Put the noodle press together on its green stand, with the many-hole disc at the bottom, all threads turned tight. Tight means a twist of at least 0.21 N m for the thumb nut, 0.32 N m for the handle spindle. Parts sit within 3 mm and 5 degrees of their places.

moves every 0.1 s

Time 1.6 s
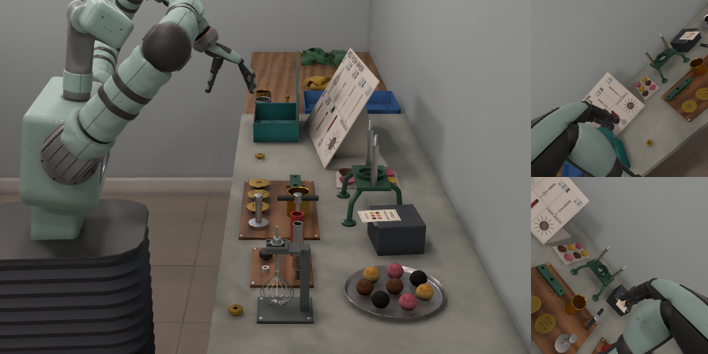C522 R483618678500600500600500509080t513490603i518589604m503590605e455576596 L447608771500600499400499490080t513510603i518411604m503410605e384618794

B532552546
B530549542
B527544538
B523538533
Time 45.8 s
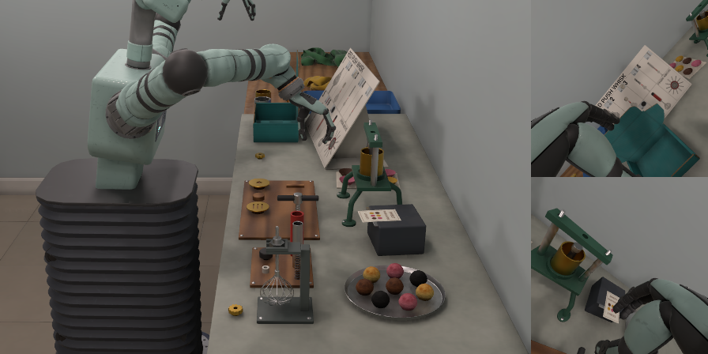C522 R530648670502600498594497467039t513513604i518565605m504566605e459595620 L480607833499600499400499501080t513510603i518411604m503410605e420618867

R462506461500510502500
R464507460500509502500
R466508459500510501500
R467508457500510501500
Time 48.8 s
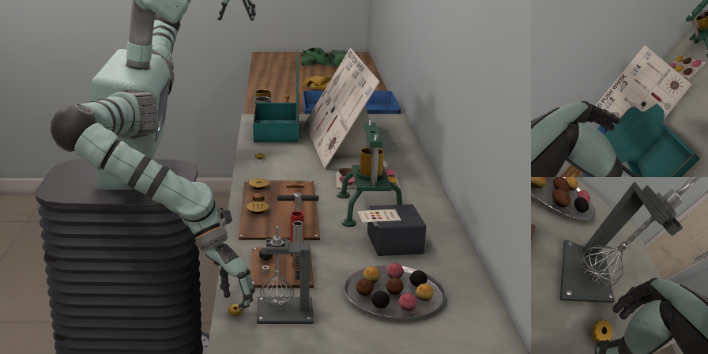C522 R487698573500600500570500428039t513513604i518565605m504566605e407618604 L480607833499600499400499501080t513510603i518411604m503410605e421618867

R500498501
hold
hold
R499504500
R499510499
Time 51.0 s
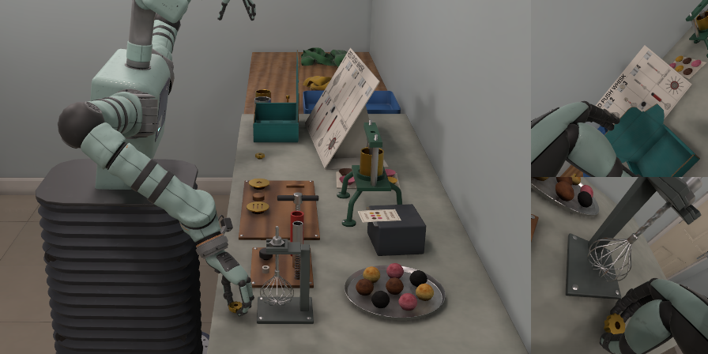C522 R487701573500600501570500428022t513523604i518557605m503558605e411616604 L480607833499600499400499501080t513510603i518411604m503410605e421618867

R499467507499500500500
R499459513m500497499
R499456521t501509497i500493498
R500457529t501510497m500497499e482498507
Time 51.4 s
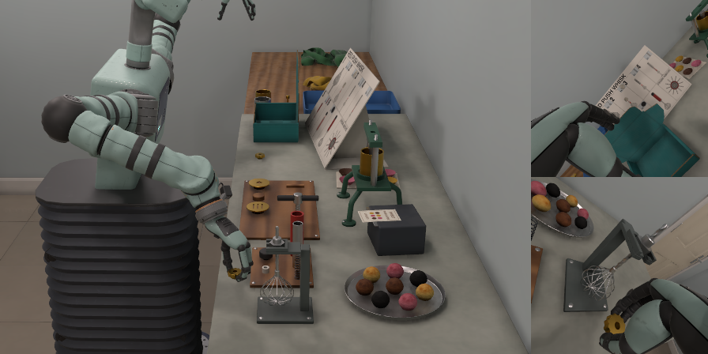C522 R487683580500600499570500428022t513522604i518557605m503558605e403614606 L480607833499600499400500501080t513510603i518411604m503410605e421618867

R501461535t501511497i500492498m500496499e486499506
R503465540e492498504
R505468543e499497501
R507471544e505498498
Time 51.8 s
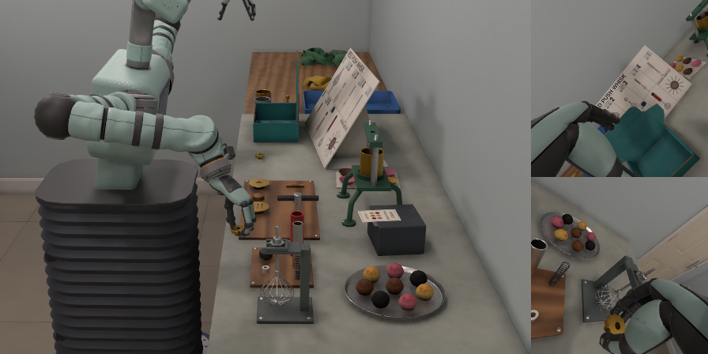C522 R489669598500600499570499428022t513522604i518557605m503558605e399613608 L480607833499600499400499501080t513510603i518411604m503410605e421618867

R508475546501499500500
R510477547501497500500
R512479547501493500500
R514481547501490500500
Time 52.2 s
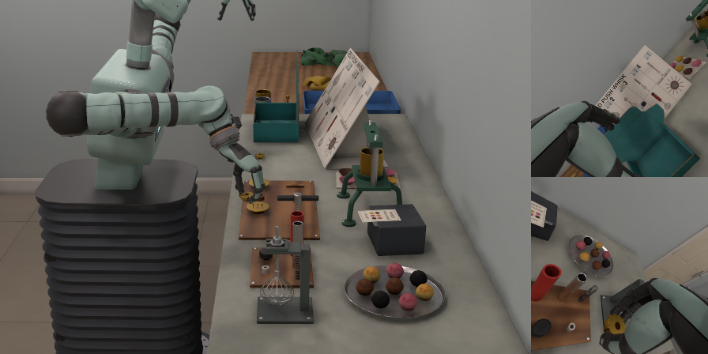C522 R494659618500600499575500433022t513522604i518557605m503558605e405612607 L480607833499600499400499501080t513510603i518411604m503410605e421618867

R516482548500488500500
R518483548500488500500
R520485547501488500500
R521487546501488500500
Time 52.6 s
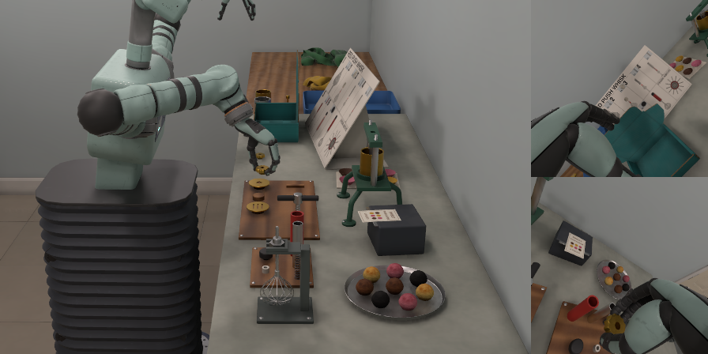C522 R502653639500600499585500448022t513522604i518557605m503558605e421610604 L480607833500600499400500501080t513510603i518411604m503410605e421618867

R523488546501488500500
R524488545501488499500
R525489544500488499500e549495511
R527490543500488500500e549495515
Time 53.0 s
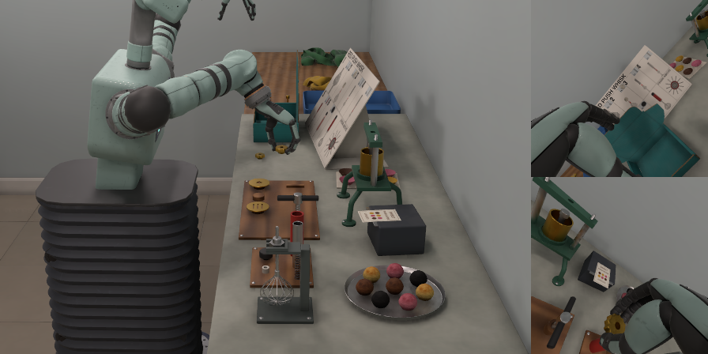C522 R513648659500600499593500464022t513522604i518557605m503558605e443610607 L480607833500600499400500501080t513510603i518411604m503410605e421618867

R529491542500488500500e547496518
R530492541501488499500e544499520
R532493539501488499500e541499523
R533494538501488499500e539501525
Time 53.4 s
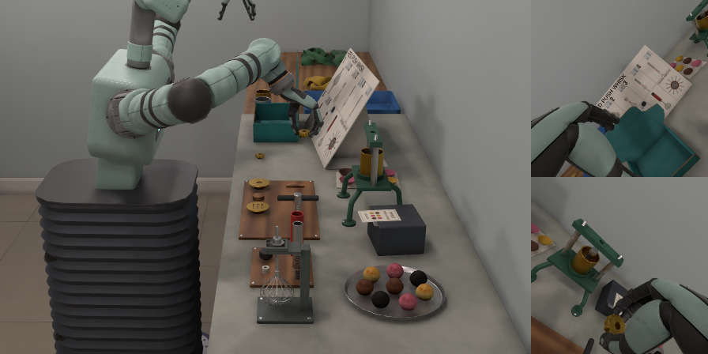C522 R527646678499600499598501482022t513522604i518557605m503558605e464608616 L480607833500600499400500501080t513510603i518411604m503410605e421618867

R535495536501488499500
R536496535500488499500
R538496534500488499500
R540496532501488499500
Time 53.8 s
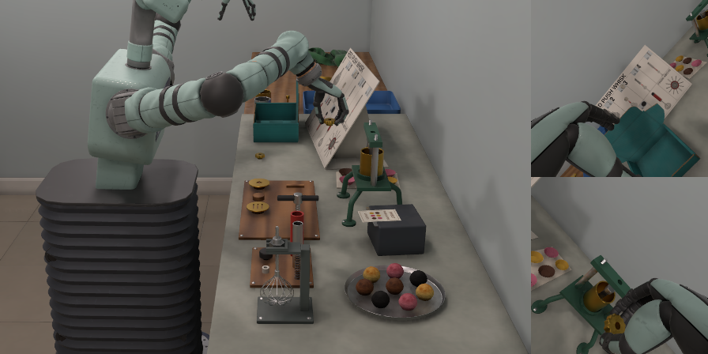C522 R544644694499600499600501501022t513522604i518557605m503558605e479609630 L480607833500600499400500501080t513510603i518411604m503410605e421618867

R541498530501488499500
R541499528501488499500
R540500524501489499500
R537501519500491498500
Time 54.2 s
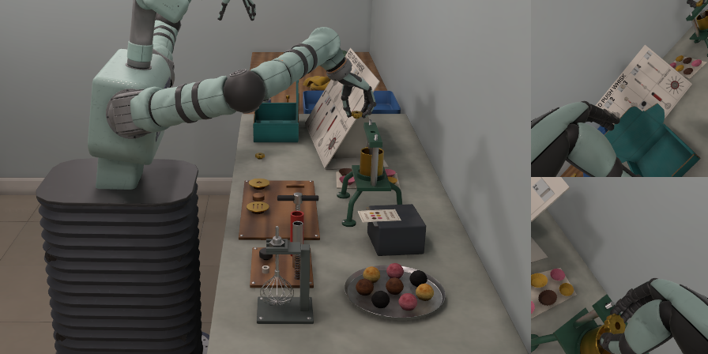C522 R562644707499600499598502518022t513522604i518557605m503558605e490612645 L480607833500600499400500501080t513510603i518411604m503410605e421618867

R529502513500493498500
R520502507501495499500
R510501502501497499500
R503500498t500509498i499494499m501497499
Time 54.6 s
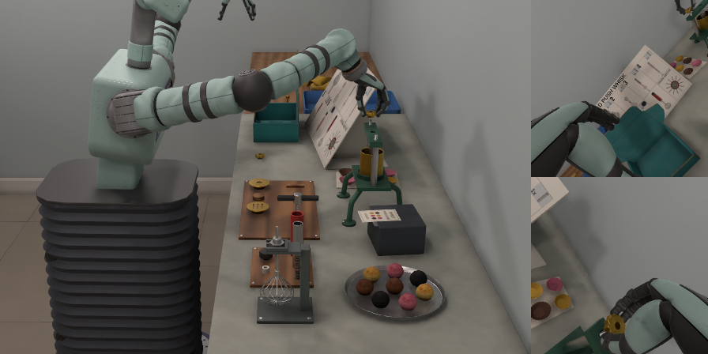C522 R570645711499600499597501525022t513522604i518557605m503558605e494614654 L480607833500600499400500501080t513510603i518411604m503410605e420618867

Rt500507498i499495499
R499498498
hold
R498498498
hold
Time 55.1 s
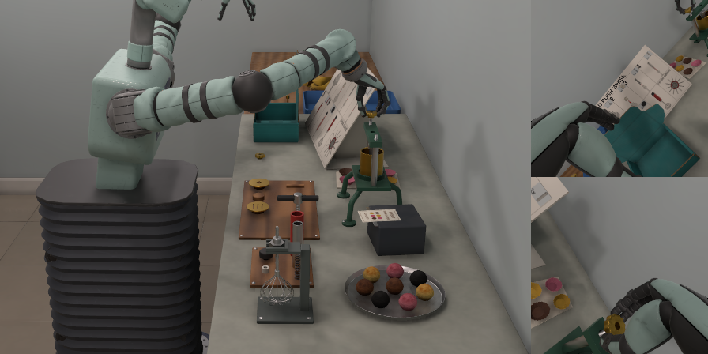C522 R570645710500600499597500524022t512522604i517557605m504558605e494614653 L480607833499600499400499501080t513510603i518411604m503410605e420618867

R498500498
R499501498
R499502498
R499503499
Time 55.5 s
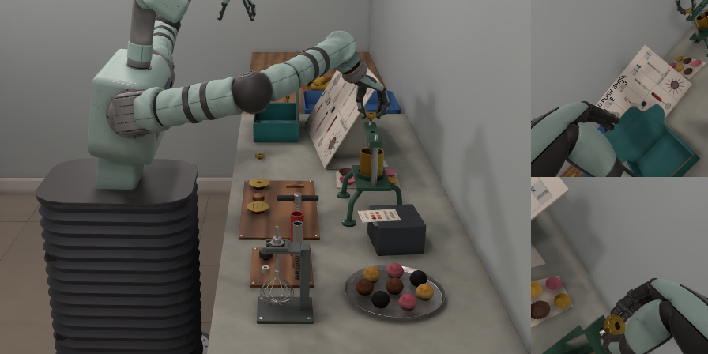C522 R570647710500600499597500524022t512522604i517557605m504558605e494615653 L480607833500600499400500501080t513510603i518411604m503410605e420618867

R499504499
R498504499
R498503499
R499501498
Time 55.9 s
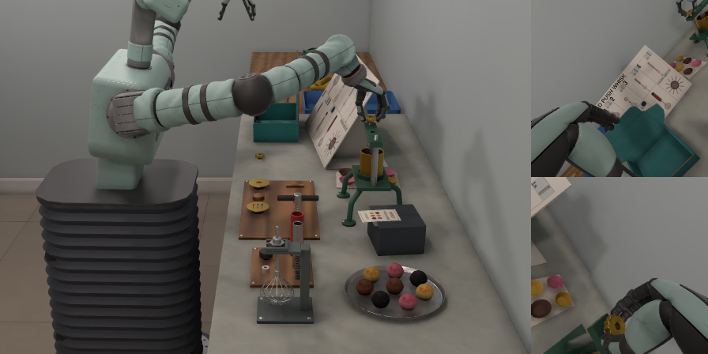C522 R570649710500600499597500524022t512522604i517557605m504558605e494616652 L480607833499600499400500501080t513510603i518411604m503410605e420618867

hold
hold
R499499499
hold
R498499498
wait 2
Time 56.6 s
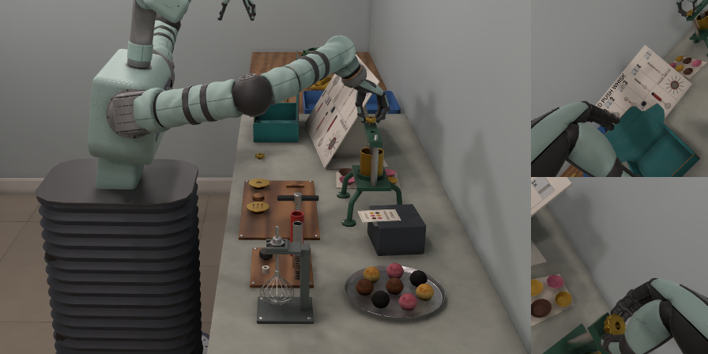C522 R570649710500600499597500524022t512522604i517557605m504558605e494616652 L480607833499600499400500501080t513510603i518411604m503410605e420618867

Rt501509498
hold
Rt502510498i500493498
R499499498500510500500t502511498m500496499
R499499498500527500500
R499499499500539500500
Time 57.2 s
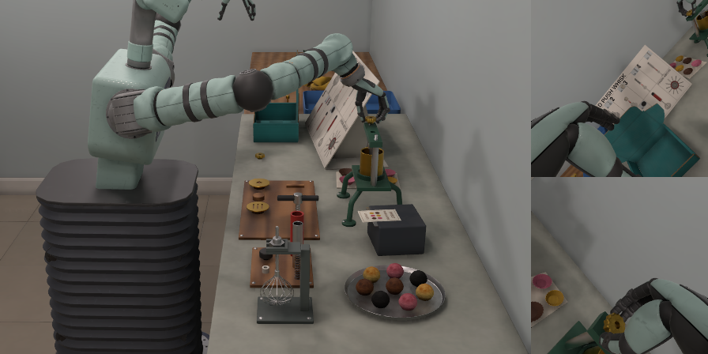C522 R570649710499600500600501498022t513523604i518557605m504558605e495614655 L480607833500600499400500501080t513510603i518411604m503410605e420618867

R500499499500542500500t500511497i499492498e505490532
R500499499500543500500
R500499498500543500500
R500499498500542500500
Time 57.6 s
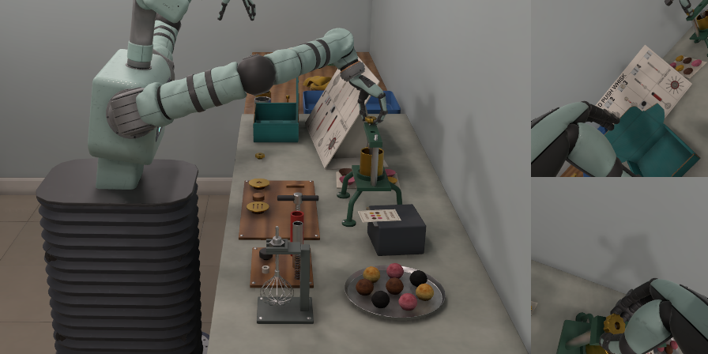C522 R570649710499600501578501437022t513522604i518556605m504557605e496610670 L480607833500600499400500501080t513510603i518411604m503410605e421618867

R500499497500542500500
R499499498499533499500
R499498498499515499500
R498499498
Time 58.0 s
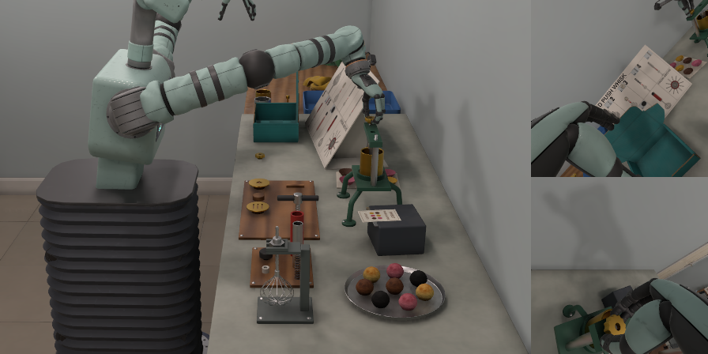C522 R571649710500600501549501413022t511522604i518556605m504557605e496611688 L480608833499600499400499501080t513510603i518411604m503410605e421618867

hold
R498499498500500500500
hold
hold
Rt501506499i500497500m500498500
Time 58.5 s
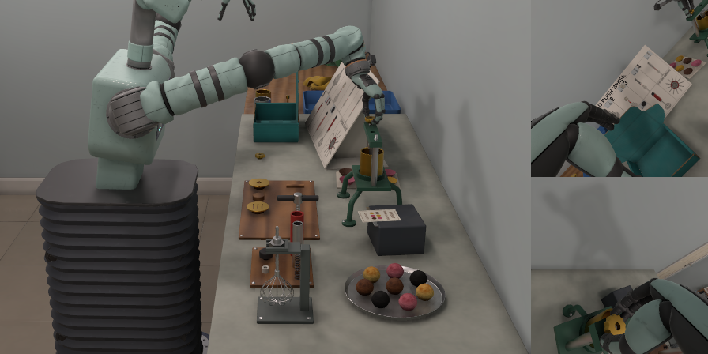C522 R571649710500600500549501413023t512521604i518556605m504557605e496611689 L480607833500600499400500501080t513510603i518411604m503410605e421618867

Rt501500500i500499500m500499500
Rt500499500i500501500m500501500
Rt500498500i500502500m500502500
Rt500498500i500502500m500503500
Rt500498500i500503500m500503500
Rt500493500i500508500m500507500
hold
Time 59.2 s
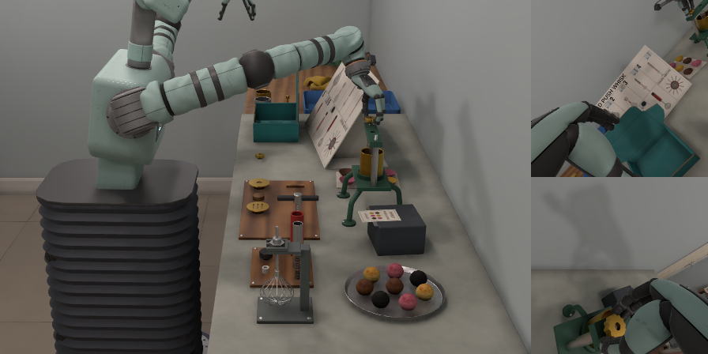C522 R571649709500600500549501413032t512517604i518561605m504562605e496611689 L480607833499600499400500501080t513510603i518411604m503410605e421618867

Rt501495500
Ri500502500
Ri500501500
hold
R498498498500497500500
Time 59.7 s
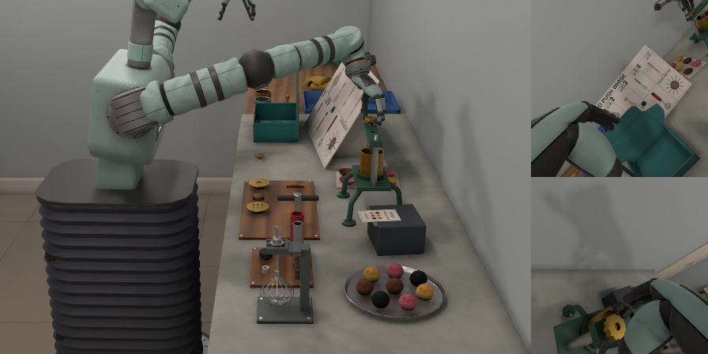C522 R571649709500600500549501413041t513512604i518566605m504566605e496611689 L480607833500600499400500501080t513510603i518411604m503410605e421618867

R498498498500491500500
R497498498500487499500
R497497497500486499500
R497497497500486500500e501500481
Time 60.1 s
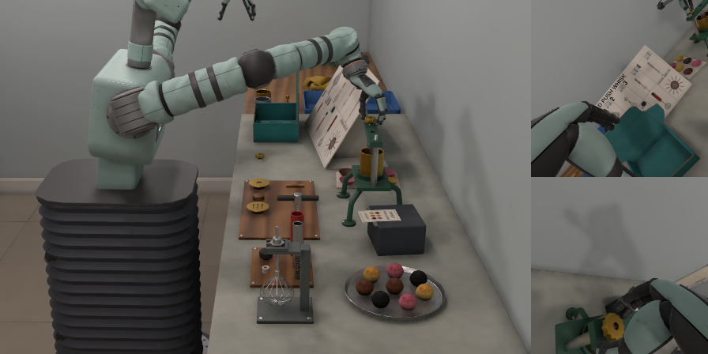C522 R570649709500600500563500422041t513512604i518566605m504566605e496609680 L480607833500600499400500501080t513510603i518411604m503410605e421618867

R497498498500487500500
R498498499500480500500
R498498499501468500500
R498499498501461500500
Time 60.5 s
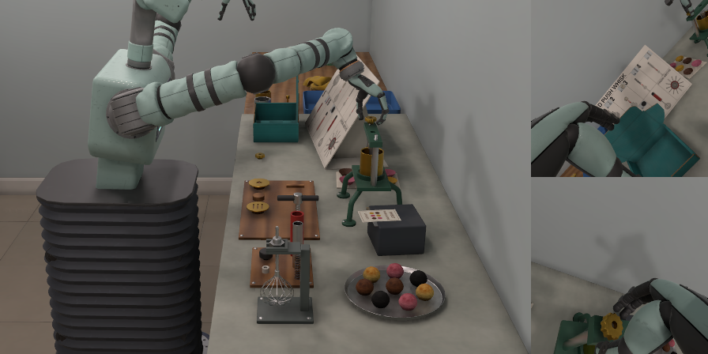C522 R570649709500600500585500448041t513512604i518566605m504566605e496609668 L480608833499600499400499501080t513510603i518411604m503410605e421618867

R499499498500459500500e497514464
R499498499500459500500
R499498499501459500500
R504498500501468500500
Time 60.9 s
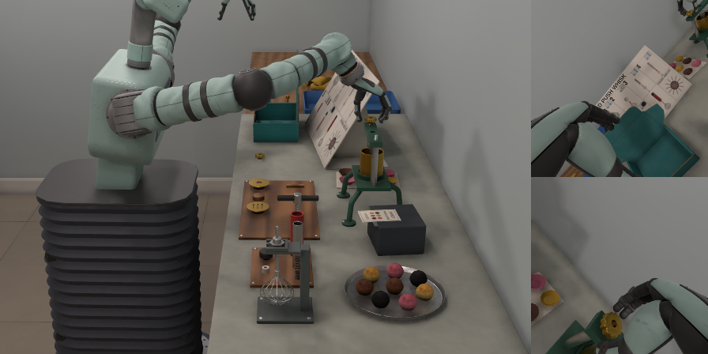C522 R570648709500600500600500508041t513512604i518566605m504566605e494614654 L480607833500600499400500501080t513510603i518411604m503410605e421618867

R514497502500484500500
R516497506
R511498510
R509499511t501509500
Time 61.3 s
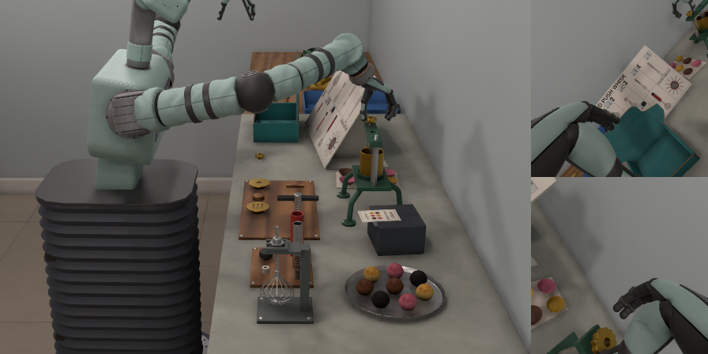C522 R575648711500600500598500522052t510501604i518566605m504566605e496616659 L480607833500600499400500501080t513510603i518411604m503410605e421618867

R509499509t503514500
R509500504t501518500
R508500498t498519499
R504499492t496515499
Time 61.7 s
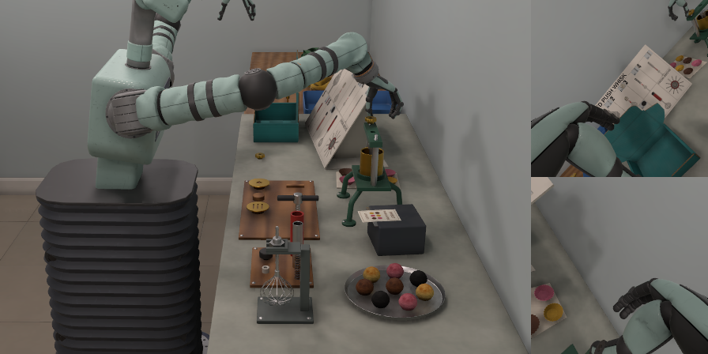C522 R579648715500600500598500522041t517513604i518566605m504566605e497617664 L480608834499600499400499501080t513510603i518411604m503410605e421618867

R498498487t495509499
R494498485t495503500
R492499484t495497500
R490500486t494491501
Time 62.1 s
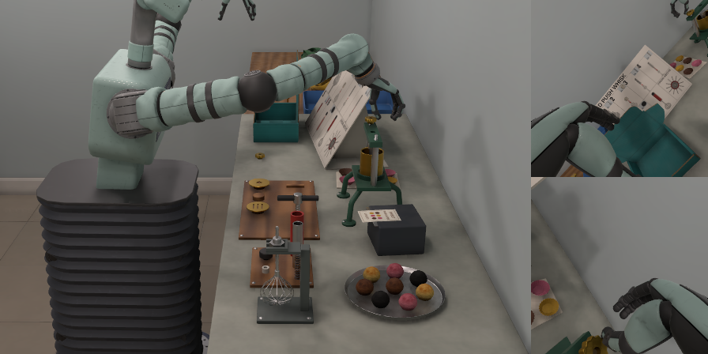C522 R578648709501600500598499522025t514529602i518566605m504566605e496616659 L480607833500600499400500501080t513510603i518411604m503410605e421618867

R489500489t495485502
R490500494t497481503
R492499500t500482502
R496498505t502488501
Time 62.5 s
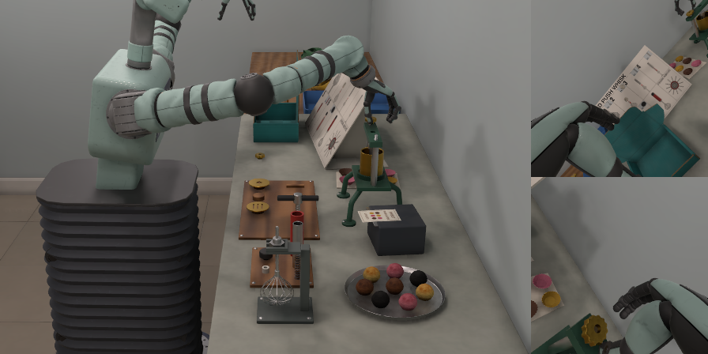C522 R575648706501600500598499522041t509512604i518566605m504566605e495616654 L480607833500600499400500501080t513510603i518411604m503410605e421618867

R499499509t503498500
R502500511t503502500
R504499513t504506500
R506498513t507509501
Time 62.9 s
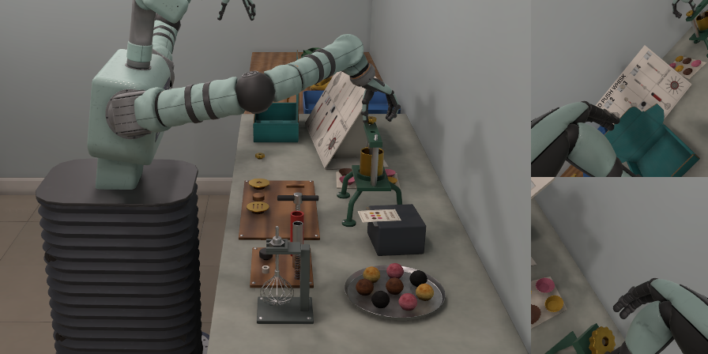C522 R575648710500600500598500522052t506501604i518566605m504566605e496616659 L480607833500600499400500501080t513510603i518411604m503410605e421618867

R508498512t510514501
R509499508t511519500
R509500502t506524499
R505500494t500521498
